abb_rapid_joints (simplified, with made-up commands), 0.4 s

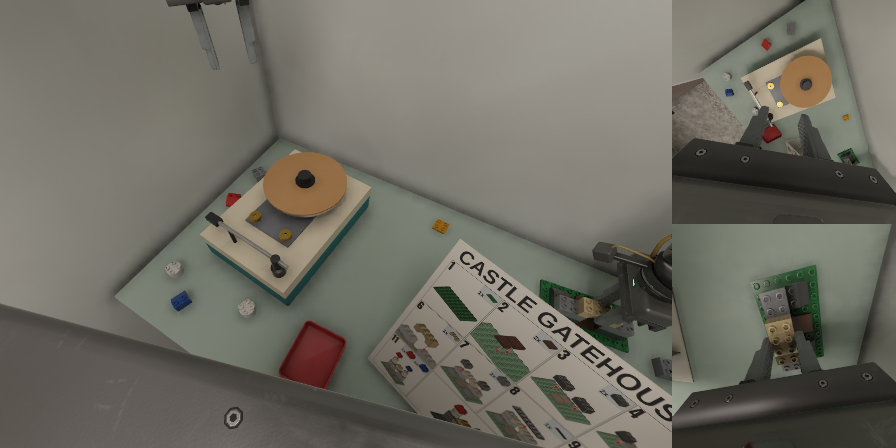R joints 101 61 -124 114 -66 -5 -119, 422 -422 65, 0 0 -100, 98 -17 0, 31. L joints 142 24 -129 95 -73 45 2, 519 261 404, 0 0 -100, 52 -85 0, 42. Torso joints 741. Base. Camera 118 17 626, 56 13 -82, 23 -97 0
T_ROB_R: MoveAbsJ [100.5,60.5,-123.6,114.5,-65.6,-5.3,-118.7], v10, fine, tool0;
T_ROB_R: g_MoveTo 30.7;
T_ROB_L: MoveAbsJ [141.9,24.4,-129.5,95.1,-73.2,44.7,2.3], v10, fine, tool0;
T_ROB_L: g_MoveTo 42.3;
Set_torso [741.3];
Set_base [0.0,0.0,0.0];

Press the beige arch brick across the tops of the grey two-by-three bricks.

T_ROB_R: MoveAbsJ [100.7,60.9,-123.4,114.7,-65.7,-5.0,-118.8], v10, fine, tool0;
T_ROB_R: g_MoveTo 42.7;
T_ROB_L: MoveAbsJ [142.0,24.4,-129.5,95.1,-73.3,44.8,2.2], v10, fine, tool0;
